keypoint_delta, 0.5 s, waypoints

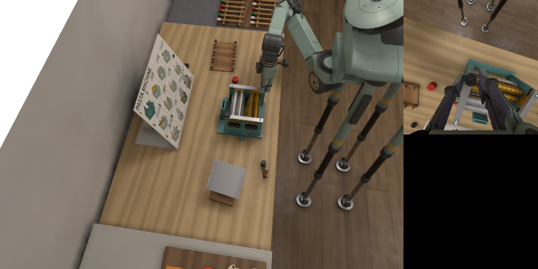R 245 1240 1026, 0 100 0, 12 0 -99, 31. Base. Camera 1387, -2 85 53, 100 2 0

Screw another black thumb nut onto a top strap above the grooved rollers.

R499500500489500460510500540 B500500500
